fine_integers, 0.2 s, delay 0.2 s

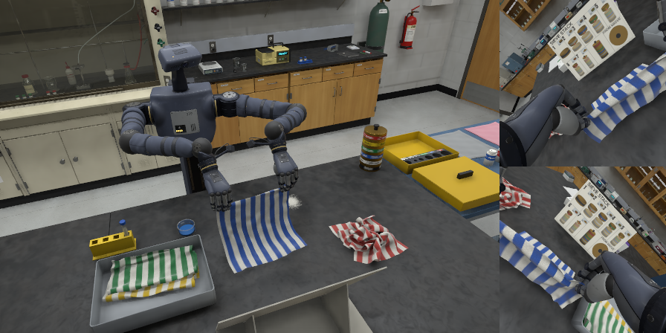R 667 126 185, 7 2 -100, 93 35 8, 0, tips 15 37 124, 23 52 126, 4 50 126, -13 47 122, -28 49 109. L 608 349 184, 7 1 -100, -99 -15 -8, 0, tips 14 -36 125, 18 -49 125, 4 -50 125, -13 -47 121, -28 -48 109. Base. Camera 1571 98 899, -84 12 -52, 17 98 -5
66721,12593,18537,17584,25445,928,0,1462,3673,12415,2254,5201,12565,396,5047,12617,-1252,4676,12175,-2796,4918,10939,60784,34929,18442,-23353,20136,-765,0,1358,-3573,12482,1827,-4948,12514,450,-4981,12525,-1283,-4671,12115,-2795,-4842,10938,0,0,0

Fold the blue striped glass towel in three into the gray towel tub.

67157,12058,25347,17645,25062,1514,0,1727,5917,11516,1995,3999,12042,464,4243,12198,-1249,4739,12170,-2784,4941,10938,61654,34548,25247,-22844,20162,-1148,0,1797,-6059,11506,1958,-3788,12036,470,-4465,12256,-1283,-4664,12115,-2786,-4914,10936,1,0,-4
